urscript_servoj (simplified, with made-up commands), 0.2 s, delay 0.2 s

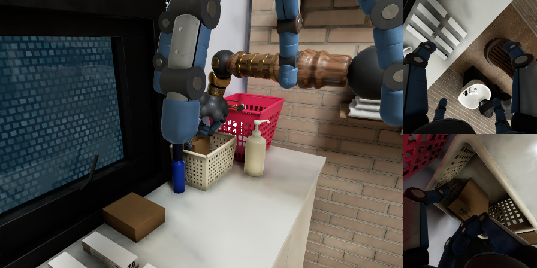R joints -21 91 93 41 95 71 68, 1013 -217 1223, 32 1 -95, -2 100 0, 125, tips 0 -75 179, -26 0 110, 0 70 179, 14 0 140. L joints 59 114 -70 101 -62 104 -40, 615 287 1518, 0 0 -100, 0 -100 0, 195, tips 0 110 179, 110 0 179, 0 -110 179, -110 0 179. Torso joints 517. Camera 522 516 1561, 52 -78 -34, -83 -55 0
right: servoj([-0.3689, 1.5882, 1.6163, 0.7193, 1.6521, 1.2471, 1.1795])
right: rq_move(92)
right: set_thumb([0.000, -0.075, 0.179])
right: set_index([-0.026, 0.000, 0.110])
right: set_middle([0.000, 0.070, 0.179])
right: set_ring([0.014, 0.000, 0.140])
left: servoj([1.0248, 1.9841, -1.2142, 1.7631, -1.0859, 1.8085, -0.6981])
left: rq_move(0)
left: set_thumb([0.000, 0.110, 0.179])
left: set_index([0.110, 0.000, 0.179])
left: set_middle([0.000, -0.110, 0.179])
left: set_ring([-0.110, 0.000, 0.179])
set_torso([0.517])

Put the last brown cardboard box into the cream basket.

right: servoj([-0.5370, 1.6526, 1.5733, 0.9646, 1.6504, 1.3103, 1.1056])
right: set_index([-0.026, 0.000, 0.114])
right: set_ring([0.018, 0.000, 0.133])
left: servoj([1.0252, 1.9879, -1.2101, 1.7573, -1.0821, 1.8131, -0.7011])
set_torso([0.514])
